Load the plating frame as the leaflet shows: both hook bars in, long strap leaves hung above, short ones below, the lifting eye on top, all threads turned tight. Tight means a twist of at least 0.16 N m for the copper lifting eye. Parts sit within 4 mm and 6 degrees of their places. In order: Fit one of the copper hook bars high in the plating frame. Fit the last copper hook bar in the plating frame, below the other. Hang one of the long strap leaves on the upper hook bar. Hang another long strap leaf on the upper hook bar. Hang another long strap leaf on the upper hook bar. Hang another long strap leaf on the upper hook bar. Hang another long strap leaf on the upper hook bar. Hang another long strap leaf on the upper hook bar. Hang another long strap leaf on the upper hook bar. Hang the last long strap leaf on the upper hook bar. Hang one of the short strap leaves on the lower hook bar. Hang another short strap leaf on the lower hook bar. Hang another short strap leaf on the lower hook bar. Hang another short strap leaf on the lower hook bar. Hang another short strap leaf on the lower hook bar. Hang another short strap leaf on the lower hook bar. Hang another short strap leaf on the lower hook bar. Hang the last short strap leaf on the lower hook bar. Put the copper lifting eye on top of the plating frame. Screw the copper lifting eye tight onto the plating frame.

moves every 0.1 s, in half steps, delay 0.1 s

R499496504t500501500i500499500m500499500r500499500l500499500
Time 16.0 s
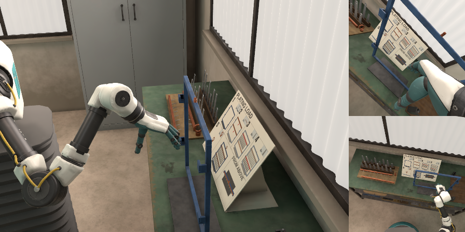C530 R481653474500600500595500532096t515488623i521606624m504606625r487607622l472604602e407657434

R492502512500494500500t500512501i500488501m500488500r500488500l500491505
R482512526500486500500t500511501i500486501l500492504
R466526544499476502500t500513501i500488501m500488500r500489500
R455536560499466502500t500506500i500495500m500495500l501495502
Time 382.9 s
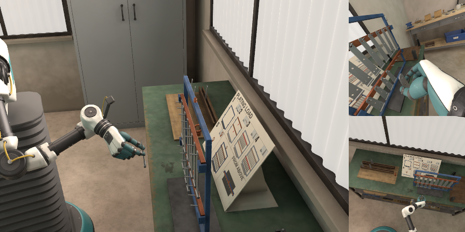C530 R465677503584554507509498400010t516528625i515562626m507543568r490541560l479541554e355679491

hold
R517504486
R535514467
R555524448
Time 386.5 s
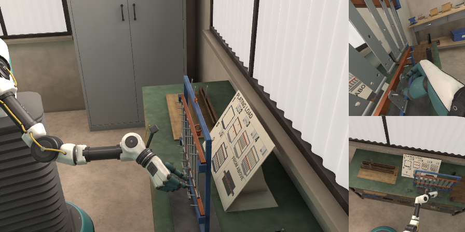C530 R503693477583555506509499400010t516528625i515563626m507543568r490541560l479541554e381675508

R516502503
R515502505
hold
hold
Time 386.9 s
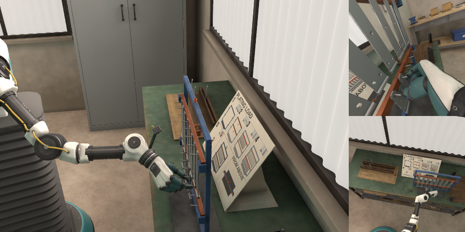C530 R506694478583556506509499400010t516528625i515563626m507543568r490541560l479541554e384674511

Rt499505499
hold
hold
Rt500504499i500495499
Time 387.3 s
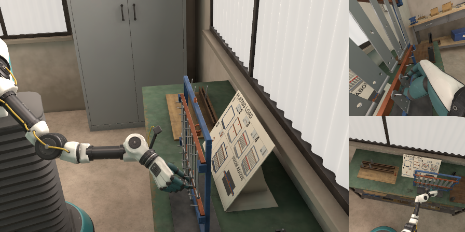C530 R506694478583555506509499400010t515528625i515563626m507543568r490541560l479541554e384674511

Rt500501500i500498500
Rt500499500i500501500
Rt500497500i500503500
Rt501495500i500505500
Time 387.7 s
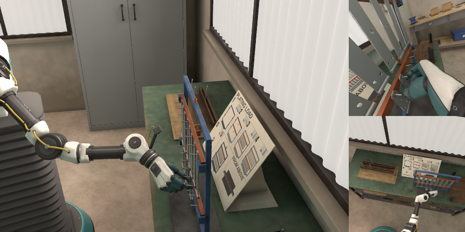C530 R506694478583555506509499400011t515527625i515563626m507543568r490541560l479541554e384674511

Ri500507500m500500502r500500502l500500502
Rt500499500i500504500m500499503r500500503l500499504
Ri500502499m500500505
R494494500i500500499m500500502r500500502
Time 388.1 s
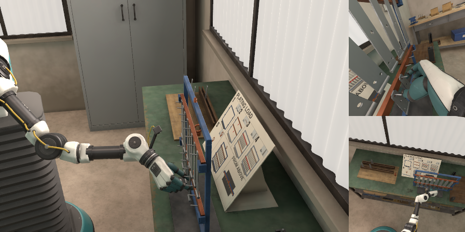C530 R506694478583555506509499400019t515523625i515570626m507543570r490541562l478540556e384674511

R478492498t500501500m499500502r500500502l500500501
R457490496m499501502l500500501
R436486498
R427484507499500502500r500499501
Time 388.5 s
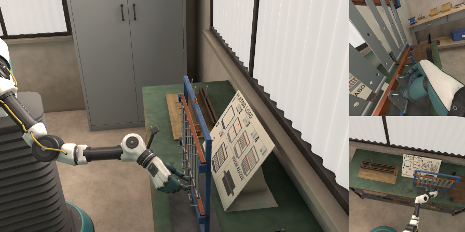C530 R502693477583555506508499400017t515524625i515570625m506543573r490541564l478540559e380676508

R439484542
R462488578501500504500r500499501
R479490606501500504500
R485490614500500506500
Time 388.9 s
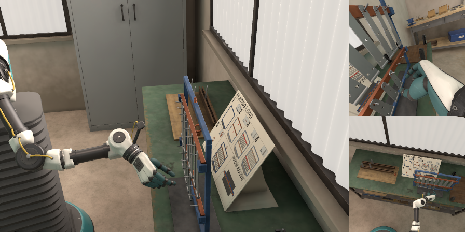C530 R492691481583556506508498400018t515524625i515570625m506544574r490540565l478540559e370679501

R484490616
R484490616499500504500
R482490616499500504500
R482488616498500506500
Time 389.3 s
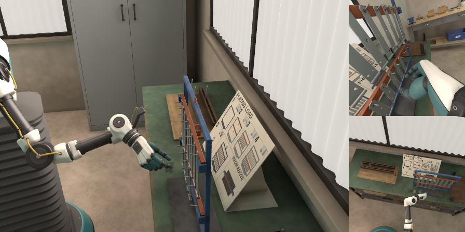C530 R488690506580559506508499400018t515524625i515570625m506544574r490540566l478540559e371687516

R482490616500500506500
R484490616
R482490616501500504500
R482490616499500504500
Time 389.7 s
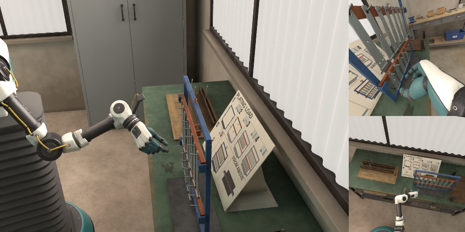C530 R485689528578562505508499400018t515524625i515570625m506544574r490540566l478540559e372691537

R483490614498500506500
R484490608
R486492588501500504500
R488494561
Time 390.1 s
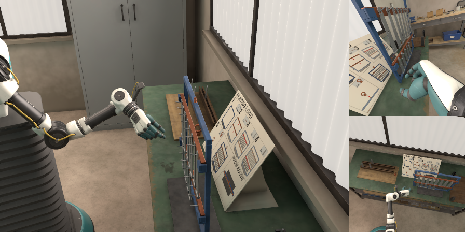C530 R482688550576565505508498400018t515524625i515570625m506544574r490540566l478540559e372690557

R493494531
hold
hold
hold
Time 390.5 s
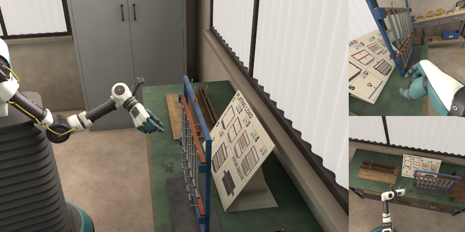C530 R480687558575566505508499400018t515524625i515570625m506544574r490540566l478540559e371689564

hold
hold
B503504500
B507510500
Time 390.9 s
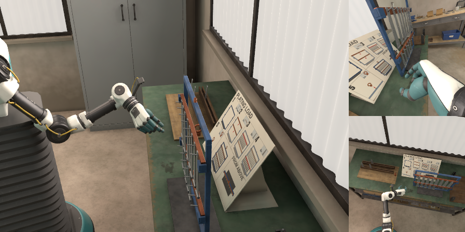C530 R480687558575566505508499400018t515524625i515570625m506544574r490540566l478540559e371689564

B512517500
R500496508 B517524500
B522531500
B526537500
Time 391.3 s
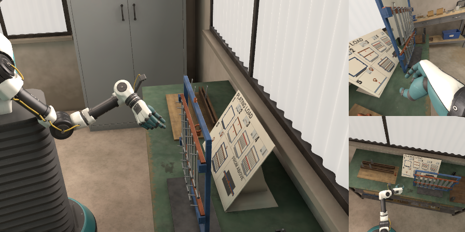C530 R482687565575566505508499400018t515524625i515570625m506544574r490540566l478540559e373689572

B530543500
B533548500
B535551500
B538554500
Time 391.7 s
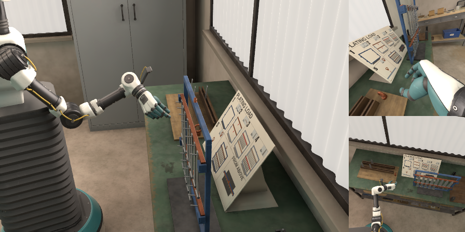C530 R488687590575566505508499400018t515524625i515570625m506544574r490540566l478540559e378689593

B540557500
B541559500
B541559500
B541558500
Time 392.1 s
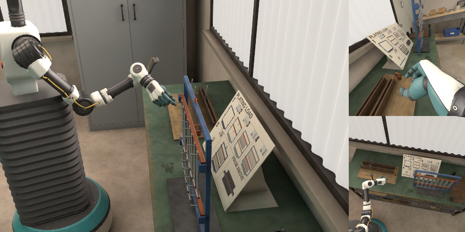C530 R494687619575566505508499400018t515524625i515570625m506544574r490540566l478540559e384689622

B540557500
B538555500
B536552500
B533547500
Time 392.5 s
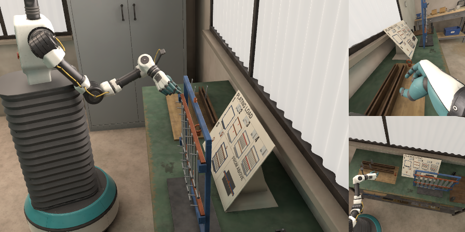C530 R501687648575566505508499400018t515524625i515570625m506544574r490540566l478540559e391689650

B530543500
B526537500
B522531500
B517524500
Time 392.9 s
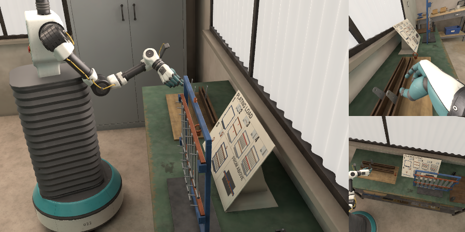C530 R505687667575566505508499400018t515524625i515570625m506544574r490540566l478540559e396689672

B513518500
B507511500
hold
hold
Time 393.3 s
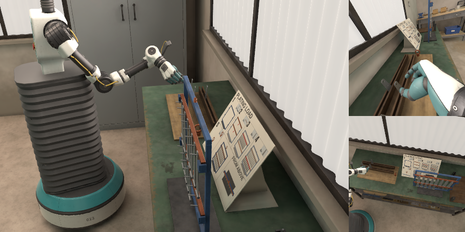C530 R507687677575566505508498400018t515524625i515570625m506544574r490540566l478540559e398689682

hold
hold
hold
hold
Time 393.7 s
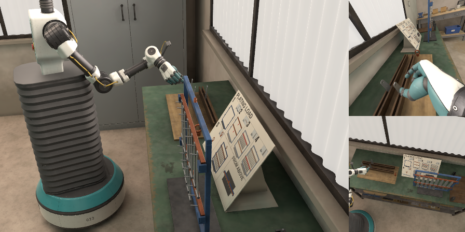C530 R507687676575566505508499400018t515524625i515570625m506544574r490540566l478540559e398689682

hold
hold
hold
R505520497t500496500i500503500
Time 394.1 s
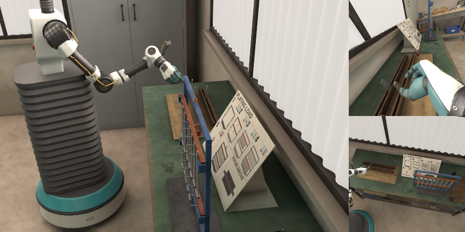C530 R507687676575566505508499400018t515524625i515570625m506544574r490540566l478540559e398689682

R514544496
R531568495
R545572497501498498500
R550562500
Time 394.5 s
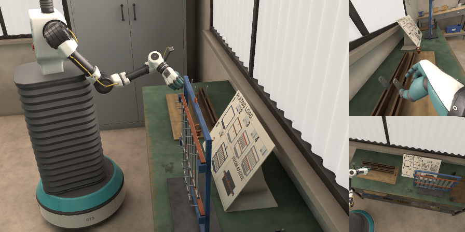C530 R512697676575566505508499400023t515520625i516573625m506544575r490540566l478540559e399689680

R543544502
R528522504
R512508502
hold
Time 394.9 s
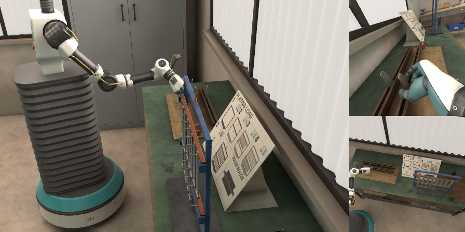C530 R520706676575565506508499400023t515520625i516573625m506544575r490540566l478540559e404686679

R498496501
hold
R499496502
hold
hold
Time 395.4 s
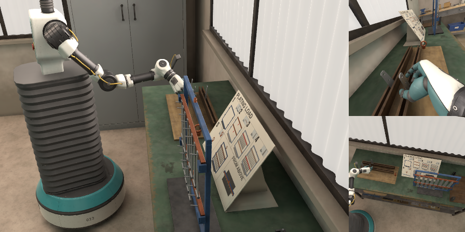C530 R520706676576565506509499400023t515520625i516573625m506544575r490540566l478540559e404686680

hold
R498496499498500501500
hold
R500496500
hold
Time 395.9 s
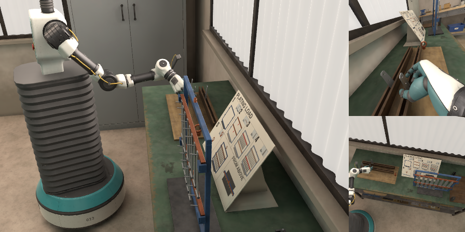C530 R520706676575566505509498400023t515520625i516573625m506544575r490540566l478540559e405685680

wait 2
Rt500508500i499495500
Rt500512499i500489500
Rt500507499i500489500
Rt500505500i500495500
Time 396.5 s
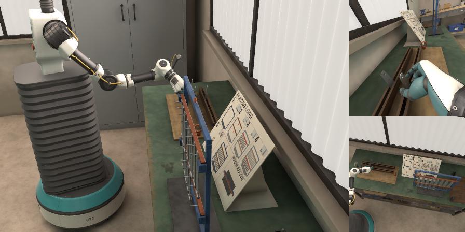C530 R520706676575566505509498400015t515526625i515569625m506544574r490540566l478540559e405685680

Rt500501500
Rt500505499i500497499m500500498r500500498l501500499
Rt500504499i500496499m500500497r500500497l501500498
Rt500505499i500494499m500500497l501500497
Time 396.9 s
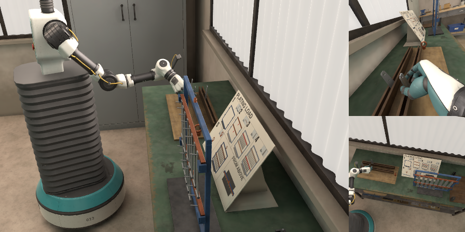C530 R520706676575566505509498400010t515529624i515565626m506544574r490540565l478540559e405685680

Ri501494499m500500497r500500497
Rm500500497r500501498l500501498
Rm500500497r500501498
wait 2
Rt500503499i500498499
Rt500501500i500499500m500500501
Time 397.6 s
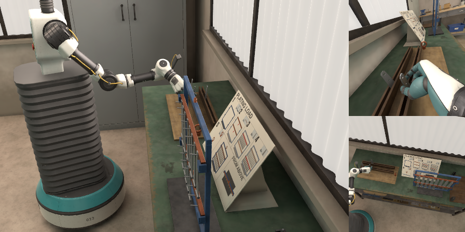C530 R520706676575566505509498400010t515529624i516564626m506544568r490541561l479541555e405685680

Rt500498500i500502500
Rt500495500i500504500
Rt500490500i500510500m500500501r500500502l500499501
Rt500493500i500509500m500500502l500500502
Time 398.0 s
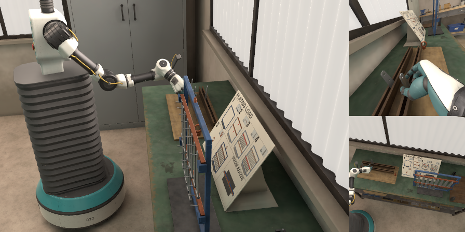C530 R520706676575566505509498400015t515526624i516567626m506544569r490541561l479541555e405685680

Ri499505500m500500502l500500502
Rm500500502r500500502l500500502
Rm500499503r500500502
Ri500499500m500500502r500500502
Rm500500502r500500502l500500501
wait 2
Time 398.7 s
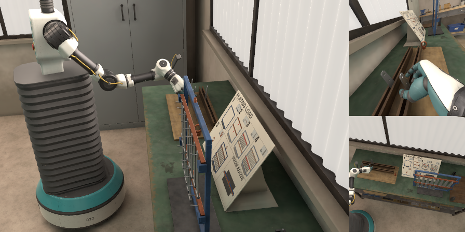C530 R520706676575566505509498400024t515520624i515574626m506544574r490541566l478540559e405685680

R496496499t500512500i500487500l501499501
R496498499501500498500t500504499i500494499m500500499l501499500
Rt500504500i500494499m500500501l501499501
Rt500504500i500495500
Rt500503500i500496500m500500501
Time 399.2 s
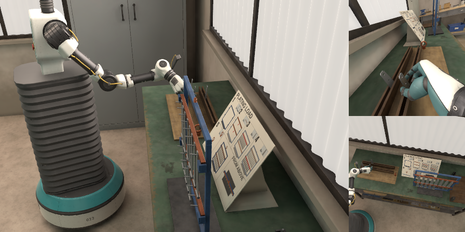C530 R520706675575565505509498400014t515526624i515566625m506544574r490541566l479539559e405685679

Rt500504500i500496500
Ri501495498m500500499l500500499
Rt501505499i501494498m500500497r500500498l500500498
Rt501506498i501493498r500500497l500500497
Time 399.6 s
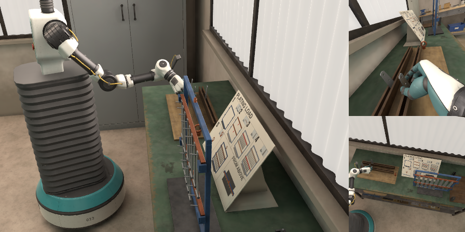C530 R520706675576565505509498400011t515528625i515564626m506544575r490541566l479539560e405685679

Ri501494499m500500497
Rt500506499m500500497r500500497l500501498
R494494500m500500497l500501498
R489494501
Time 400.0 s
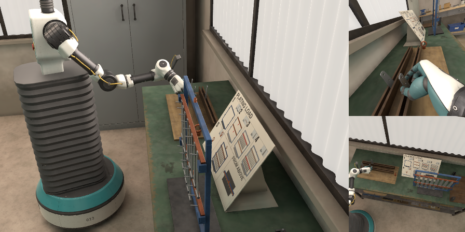C530 R520706675575565505509498400010t515528624i516563626m506544571r490541563l479539557e405685679

R489484501m500500498r500501498
R491466502
R492438500
R487412500
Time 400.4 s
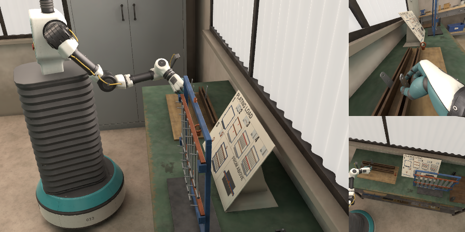C530 R519704675575565505509498400010t515528625i516563626m507544568r490541560l479540555e404686679

R475396494
R461390484
R452410457501500498500
R457442420500500494500
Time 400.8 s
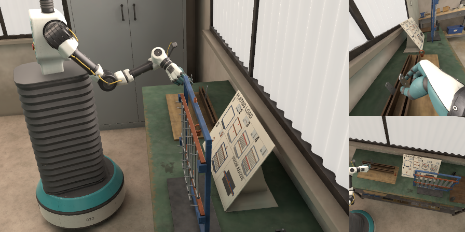C530 R515686674575565506509498400010t514528625i516563626m507544568r490541560l479540555e404686680

R462476390500500492500
R467488380501500490500t502506499i500495499
R468492378501500490500
R467492380501502490500
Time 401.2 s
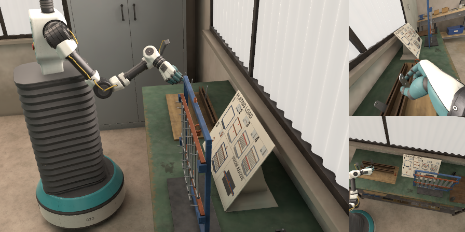C530 R507679655579562506509499400010t515528625i515563626m507544568r490541560l479540555e400691663

R468492384500502492500
R469490388500500492500
R474492405500500494500
R479492429499500496500
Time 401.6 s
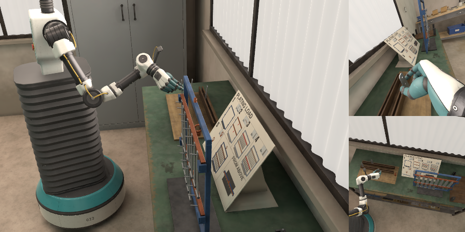C530 R502678632582557506509499400010t516528625i515563626m507544568r490541560l479540555e392689633

R487494459
R493494483501500498500
hold
hold
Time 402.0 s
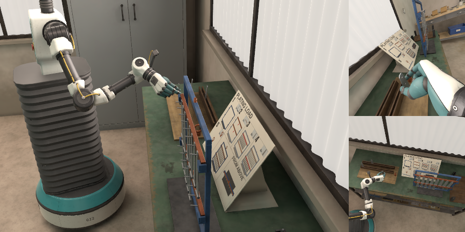C530 R499677622584555507509499400010t516528625i515563626m507544568r490541560l479540555e388682617

hold
hold
hold
hold
